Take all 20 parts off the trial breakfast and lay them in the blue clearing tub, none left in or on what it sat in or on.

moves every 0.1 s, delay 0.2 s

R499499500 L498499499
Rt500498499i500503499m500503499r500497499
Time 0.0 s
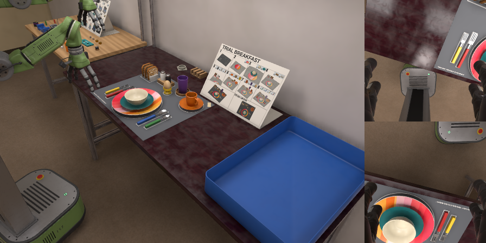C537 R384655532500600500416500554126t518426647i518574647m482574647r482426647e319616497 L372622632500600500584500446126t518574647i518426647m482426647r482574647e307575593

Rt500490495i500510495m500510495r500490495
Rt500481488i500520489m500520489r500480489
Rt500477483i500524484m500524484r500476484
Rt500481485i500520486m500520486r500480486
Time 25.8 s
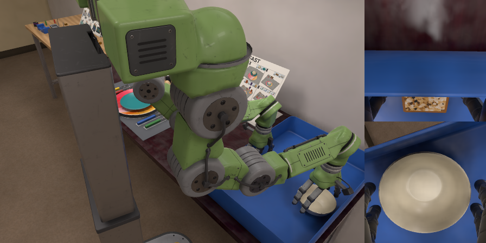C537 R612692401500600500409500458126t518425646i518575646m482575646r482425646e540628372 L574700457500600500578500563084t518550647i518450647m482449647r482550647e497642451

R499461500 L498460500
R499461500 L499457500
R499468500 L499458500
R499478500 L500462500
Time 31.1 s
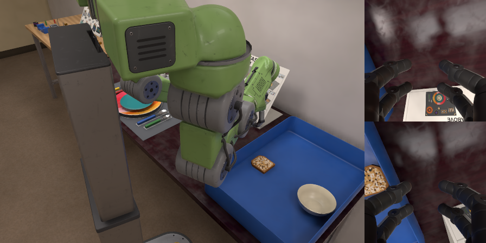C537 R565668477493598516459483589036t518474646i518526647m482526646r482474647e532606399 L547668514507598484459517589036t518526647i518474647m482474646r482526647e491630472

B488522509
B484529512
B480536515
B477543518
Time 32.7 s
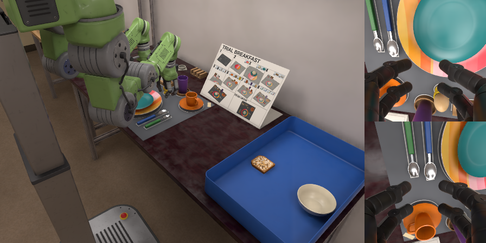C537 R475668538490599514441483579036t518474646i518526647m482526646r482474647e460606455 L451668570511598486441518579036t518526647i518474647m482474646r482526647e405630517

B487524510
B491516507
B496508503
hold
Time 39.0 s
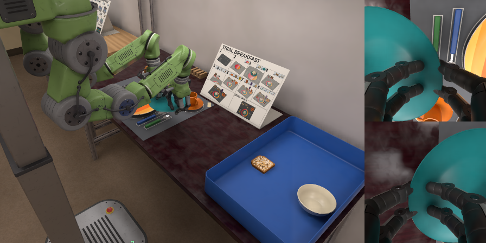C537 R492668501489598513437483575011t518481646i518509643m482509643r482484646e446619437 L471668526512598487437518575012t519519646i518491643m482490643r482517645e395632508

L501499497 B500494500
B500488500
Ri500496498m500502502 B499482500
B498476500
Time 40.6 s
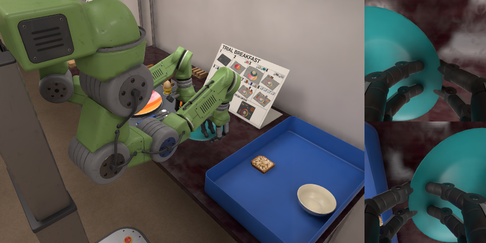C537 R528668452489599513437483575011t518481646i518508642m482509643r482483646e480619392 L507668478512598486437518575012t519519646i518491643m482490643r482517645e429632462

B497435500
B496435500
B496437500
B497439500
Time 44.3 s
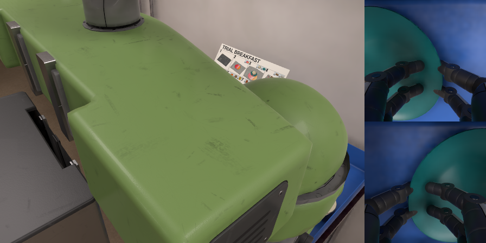C537 R582700380489598513437483575011t518481646i518508642m482509643r482483646e535632316 L561700405512598486437518575012t519519645i518491643m482491643r482517645e482642386

R499499500t500499500i500501500r500499500 L499499500t500501500i500499500r500501500
R500499499t500499500i500502500r500499500 L498498500t500501500r500501500
R501498498t500498500i500502500m500502500r500498500 L498498501t500502500i500497500m500497500r500502500
R501498497t500498500i500503500m500503500r500497500 L498499502t500502500i500497500m500496500r500503500
R501499497t500494500i500509501m500509501r500493500 L498499502t500506500i500491501m500491501r500507500
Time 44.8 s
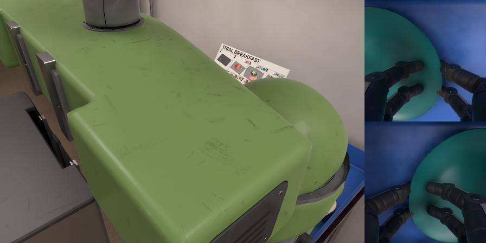C537 R582700380489598513437482575013t518479646i518509642m482510643r482482646e535632316 L561700405512598486437518575014t519521646i518490643m482490643r482518646e481642386

R501499497t500489500i500518503m500518502r500488500 L497498502t500512501i500482503m500482503r500513501
R501499497i500519504m500519503r500486501 L497498502t500510501i500482503m500482503r500514501
R501499497i500515503r500491500 L497499502t500506501i500486502
R500497498m500508501r500496500 L498497501t500501500i500492501m500493501r500504500
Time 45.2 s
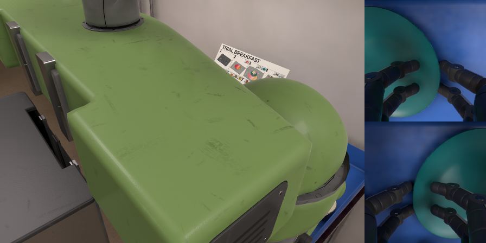C537 R583699379489599513437483576028t518473646i518517643m482518644r482476646e535631316 L560700406512598487437518575029t519527646i518482644m482482644r482525646e481642386

R500491499t500500501i500504501 L499489500
R499483499 L499478500m500498500r500499500
R499472499 L499465500
R499463499i500501500 L499454500
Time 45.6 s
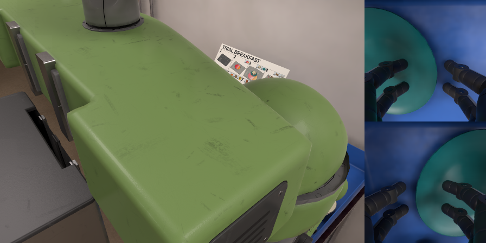C537 R584698378489599513437483576048t518467646i518531646m482532646r482467646e535631316 L560697407512598487437518575048t519533647i518468646m482469647r482534647e481642387

R499457500m500501500 L497448502
R499455501 L493450507
R496459506 L484464521500501501500
R493467511500501501500 L475479534
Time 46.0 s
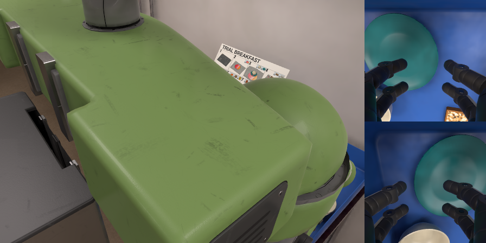C537 R584683378490599513437483576049t518467647i518533647m482532646r482467646e535626316 L559679407512598487437518575049t519533647i518468647m482467646r482533647e482637387

R492479513 L471491539
R492490512 L471497538500501501500
R495497507500500500500 L477500530
L485500519
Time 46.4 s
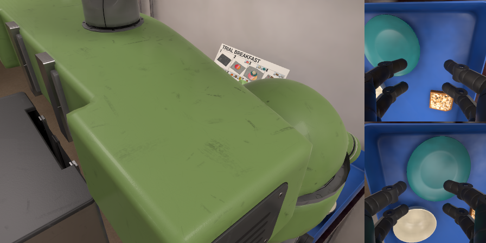C537 R582669382489598514438483576049t518467647i518533647m482533646r482467646e536619318 L550668420512598487437518576049t519533647i518467647m482467646r482533647e480632391

L492500509
hold
hold
L500499499
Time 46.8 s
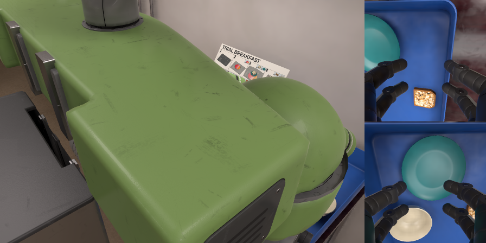C537 R581668384489599513438483576049t518467647i518533647m482533646r482467646e536619319 L543668430511598486438518576049t519533647i518467647m482467646r482533647e478630393

hold
hold
L499499500
R498500499
L499500500
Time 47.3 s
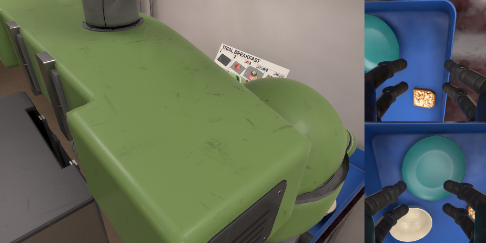C537 R581668384489598514438483576049t518467647i518533647m482533646r482467646e536619319 L543668430511599487438517576049t519533647i518467647m482467646r482533647e478630393

R499499500
hold
hold
L499499499 B500501500
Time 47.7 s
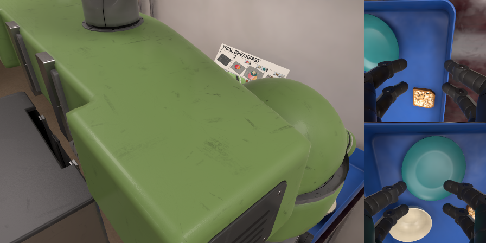C537 R580668384489598514438483576049t518467647i518533647m482533646r482467646e536619319 L543668430511599487438517576049t519533647i518467647m482467646r482533647e478630393

B500505500
B500510500
B500514500
B501519500
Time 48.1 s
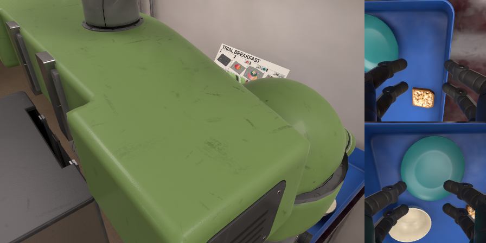C537 R580668384489598514438482576049t518467647i518533647m482533646r482467646e535619319 L542668430511599487438517576049t519533647i518467647m482467646r482533647e477630394

B501524500
B501529500
B501534500
B501538500
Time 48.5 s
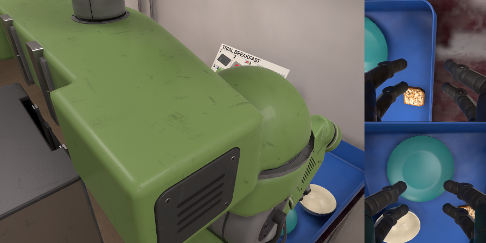C537 R574668392489598514438482576049t518467647i518533647m482533646r482467646e531619326 L537668438511599487438517576049t519533647i518467647m482467646r482533647e472630400

B501541501
B501545501
B501549500
B502552500
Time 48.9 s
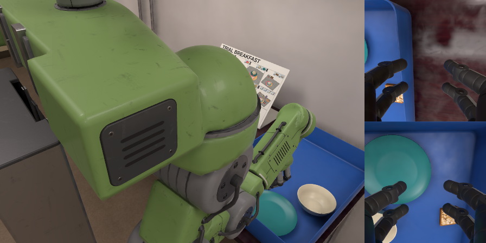C537 R563668406489598514438482576049t518467647i518533647m482533646r482467646e521619339 L526668452511599487438517576049t519533647i518467647m482467646r482533647e462630413

B502555500
B501558500
B501561500
B502563501
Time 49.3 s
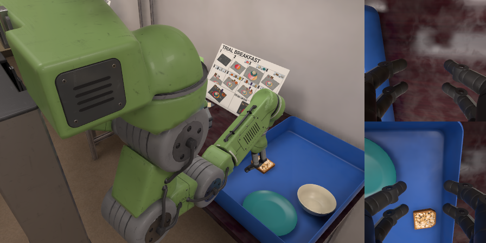C537 R549668424489598514438483576049t518467647i518533647m482533646r482467646e507619357 L511668470511599487438517576049t519533647i518467647m482467646r482533647e448630431

B502564501
B502565500
B502566500
B502567500
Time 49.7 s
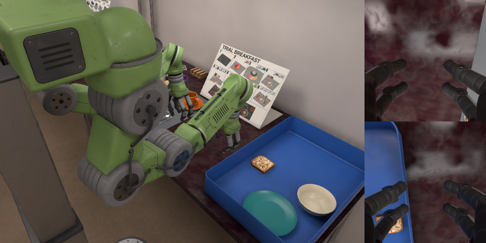C537 R531668447489598514437483576049t518467647i518533647m482533646r482467646e489619379 L494668493511599487437517576049t519533647i518467647m482467646r482533647e431630453

B502567500
B502567501
B501567501
B501566500
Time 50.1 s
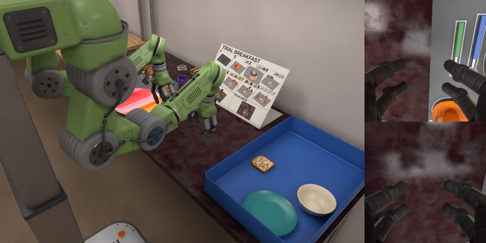C537 R513668470489598514437483576049t518467647i518533647m482533646r482467646e471619402 L475668516511599487437517576049t519533647i518467647m482467646r482533647e413630476

B502564500
B502563500
B502561500
B502558501
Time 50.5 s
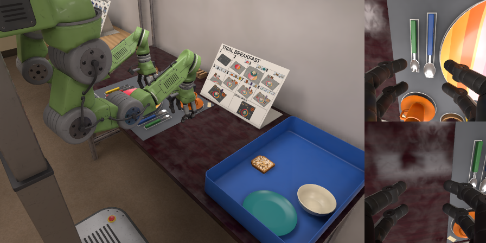C537 R495668493489599513437483576049t518467647i518533647m482533646r482467646e453619425 L457668539511598487437517576049t519533647i518467647m482467646r482533647e395630499

B502556501
B501553500
B501550500
B501546500
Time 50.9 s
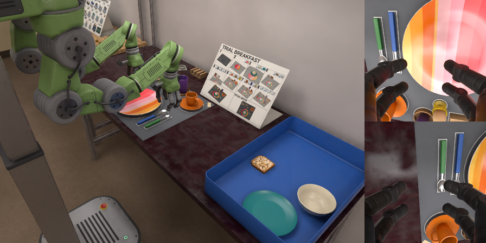C537 R479668514489599513437483576049t518467647i518533647m482533646r482467646e437619446 L441668560511598487437517576049t519533647i518467647m482467646r482533647e378630520

B501542500
B501539500
B501535500
B501530500
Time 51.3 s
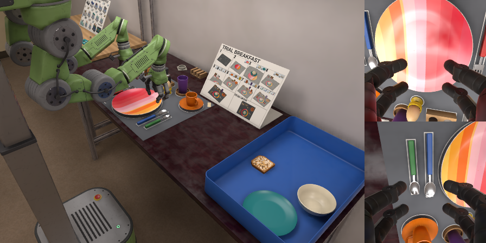C537 R467668529489599513437483576049t518467647i518533647m482533646r482467646e424619462 L429668575511598487437517576049t519533647i518467647m482467646r482533647e366630536

B501525500
B501520500
B500516500
B500511500
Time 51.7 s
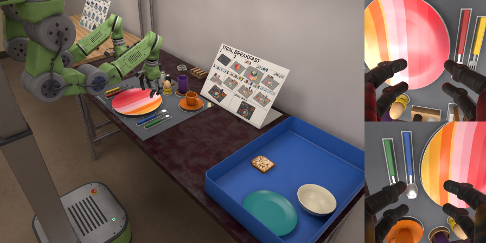C537 R459668540489599513437483576049t518467647i518533647m482533646r482467646e416619473 L421668585511598487437517576049t519533647i518467647m482467646r482533647e357630547

B500506500
hold
hold
hold
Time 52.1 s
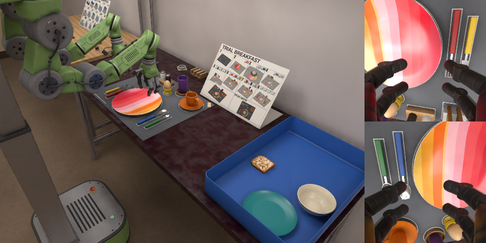C537 R456668543489599513437483576049t518467647i518533647m482533646r482467646e412619477 L418668588511598487437517576049t519533647i518467647m482467646r482533647e354630551

hold
hold
hold
R497509500t500506500i500495500m500496500r500505500 L496509502t500495500i500505500m500505500r500495500
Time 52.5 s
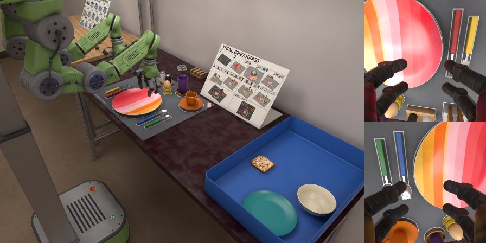C537 R457668542489598514437483576049t518467647i518533647m482533646r482467646e412619477 L419668588511599487437517576049t519533647i518467647m482467646r482533647e354630551

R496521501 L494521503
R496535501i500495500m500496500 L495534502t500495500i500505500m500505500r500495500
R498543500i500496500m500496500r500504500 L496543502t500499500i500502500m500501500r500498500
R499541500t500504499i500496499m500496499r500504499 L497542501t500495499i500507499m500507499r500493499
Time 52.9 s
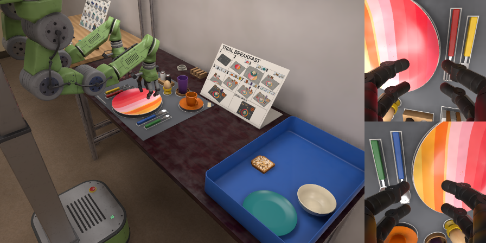C537 R456674543489598513437483576041t518473647i518529647m482530646r482471646e412621477 L417674589511599487437517576041t519528647i518471647m482471647r482530647e353633551

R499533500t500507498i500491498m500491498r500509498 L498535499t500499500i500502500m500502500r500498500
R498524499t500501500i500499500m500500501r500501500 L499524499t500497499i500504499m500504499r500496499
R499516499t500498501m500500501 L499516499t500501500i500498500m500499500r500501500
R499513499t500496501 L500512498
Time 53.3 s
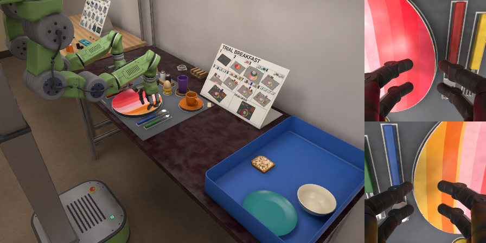C537 R455692543489599513437483576029t518478646i518523646m482524645r482477645e412628476 L416692590511598486437517576034t519525646i518476646m482475646r482525646e351640549

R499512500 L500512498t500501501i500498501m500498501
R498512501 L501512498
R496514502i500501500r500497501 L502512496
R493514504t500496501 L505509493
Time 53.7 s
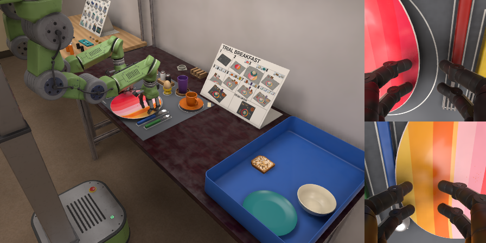C537 R455696544489598514437483576032t518477646i518525646m482526646r482478645e412630476 L417697589511598487437517576036t519526646i518474646m482474646r482526646e350641549

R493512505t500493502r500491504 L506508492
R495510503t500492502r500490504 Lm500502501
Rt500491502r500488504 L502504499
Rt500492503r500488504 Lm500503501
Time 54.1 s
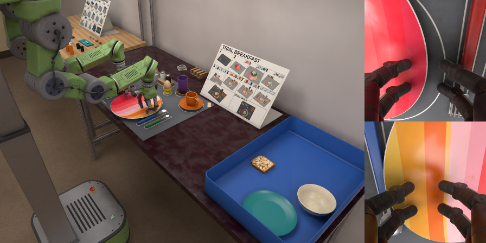C537 R453698546491599514437483576032t518478645i518526646m482526646r482480644e411630478 L419700586512598487438518576036t519526647i518474647m482472646r482526646e350642548

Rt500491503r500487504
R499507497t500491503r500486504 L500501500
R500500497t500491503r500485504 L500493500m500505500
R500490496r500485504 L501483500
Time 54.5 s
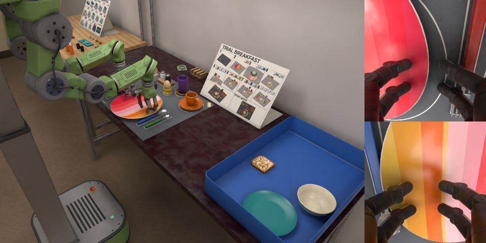C537 R452698547491599514437483576034t519476646i518526646m482526646r482478645e411630478 L419700586513598487438518576036t519526647i518474647m482471647r482526646e350642548

R498479495500502501500t500493502r500486503 L503475500500502501500
R495474494500505501500t500499500 L504473499500505501500m500500499
R490481491500509501500t500505498r500504498 L506482499500509500500m500498500
R487493488500513500500t500506498r500509497 L509493499499513500500m500498500
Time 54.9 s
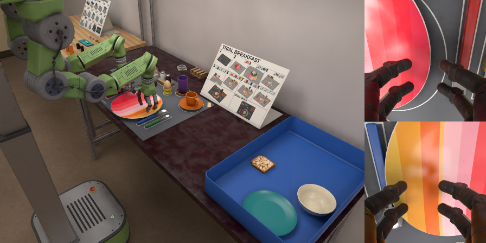C537 R452692546490599514439483577042t518468649i518526646m482526646r482465649e411629477 L420692587511598487439517577036t519526647i518474647m482476647r482526646e351641549

R486499488500515500500r500509497 L512499501499515500500
R486500489500515500500r500506499 L513500502500515500500
R487500489500514500500 L513500501501514500500
R487500487500514501500 L512499501501514500500
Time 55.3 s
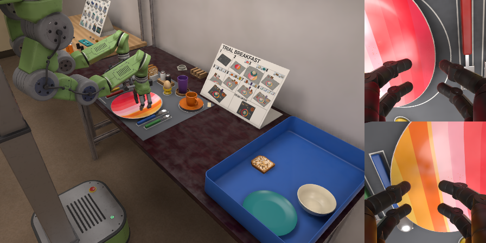C537 R447689541493598516455483588037t518473647i518526646m482526646r482472647e405628471 L424689587508598484455518588036t519526647i518474647m482474647r482526646e357638552

R486500487500515501500 L512499501500515500500
R485500487500515500500 L512499500500515499500
R486500488500514500500 L512499501500514499500
R486500488500514500500 L512499501500514500500
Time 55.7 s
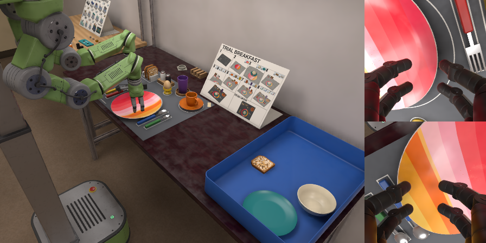C537 R441689536496598517477483596036t518473647i518526646m482526646r482474647e400627463 L430689588504598483476518596036t519526647i518474647m482474647r482526646e363635555

R486500489500514500500 L512499501500515500500
R487501488500514500500 L511500500500514499500
R489507490500512500500 L509506500500511499500
R491513493500509500500 L507512500501509500500
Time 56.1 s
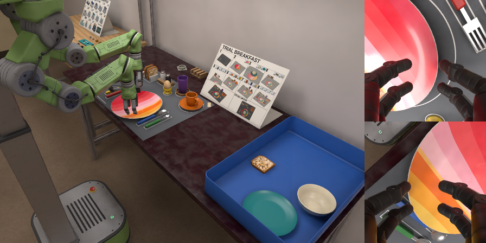C537 R435689531500598517498483598036t518473647i518526646m482526646r482474647e394626456 L436689588500598482498518598036t519526647i518474647m482474647r482526646e370631558

R495517496 L503517500501505500500
R498519499 L500519499
R499518502500500500500 L499517497
R499514505 L499513494
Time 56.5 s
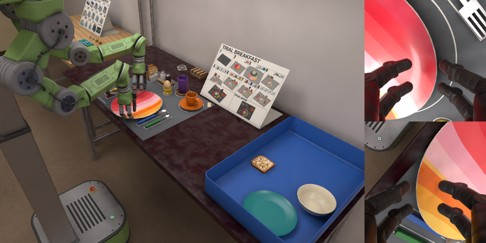C537 R433695528502598517509483598036t518473647i518526646m482526646r482474647e392626451 L438695588498598482509518598036t519526647i518474647m482474647r482526646e374630559

R500508508 L498508491
R500503508 L497503490
R500500505 L499500494
L499501497
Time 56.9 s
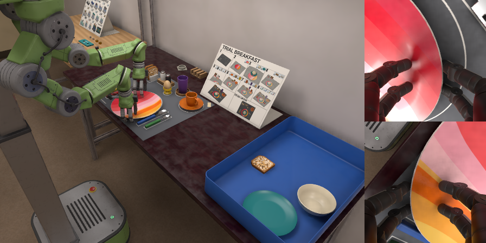C537 R433700531502598517509483598036t518474647i518526646m482526646r482474647e393629453 L438700586498598483509517598036t519526647i518474647m482474647r482526646e373632558

L499501498
Rt500502500
Rt500501500i500498500m500497500r500503500 Li500503500m500503500r500498501
Ri500492500m500492500r500509500 Li500509500m500509500r500492501
Ri500488500m500488500r500513500 Lt500499500i500513500m500512500r500488500
Ri500492500m500493500r500502499 Lt500498499i500505499m500505499r500497499
R499499501t500505499i500499499m500498499r500504498 L499499498t500494498i500502498m500502498r500496497
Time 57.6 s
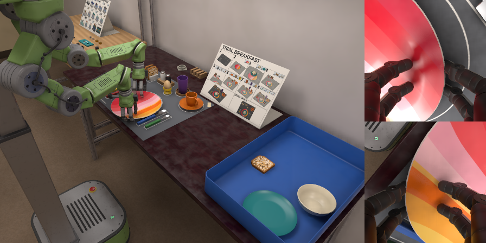C537 R433700532502599517509483598036t518472647i518524646m482523647r482475647e394629455 L438700585498599483509517598035t519528647i518476647m482477647r482525647e372633557

R499493501t500509498i500497497m500497497r500507496 L499493498t500490497i500504496m500505496r500493496
R500484500t500511497i500494496m500495497r500512496 L499484499t500489497i500508496m500508496r500489496
R501472500500499500500m500494497 L498473499500499500500
R502464501500497500500t500510498i500493498m500493498r500510497 L496465498500497500500t500491498m500505499r500491498
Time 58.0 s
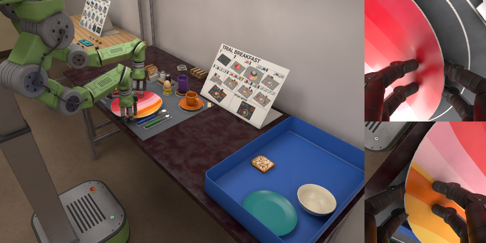C537 R433699532502599517509483598027t518474646i518517645m482516645r482479646e394629454 L438699585498599483509517598025t519525646i518484645m482484645r482520646e372633557

R506460501500493500500m500495499 L492461498500493500500i500506499r500492498
R510459502500489500500t500509498e505496510 L489460498500489500500
R514460502500487500500m500497500e509501515 L489461497500487500500e497494499
R519463501499486500500e512501518 L492464495499486501500
